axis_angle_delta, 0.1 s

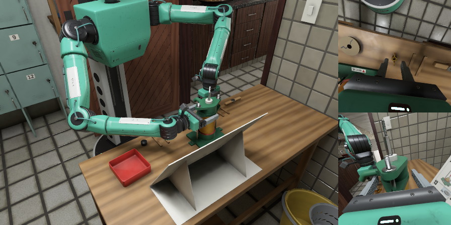R 672 -3 152, 21 98 0, 98 -21 -1, 96. L 576 140 50, 1 0 -100, 17 99 0, 36. Base. Camera 1154 -719 768, -57 57 -59, 72 69 -3

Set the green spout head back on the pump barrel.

right position: -0.4 -2.1 0.1; rotation: -0.28 -0.83 -0.48 0.1; gripper: 10.0
left position: 0.1 0.0 -1.9; rotation: -0.01 0.01 1.00 4.3
base: 0.0 0.0 0.0
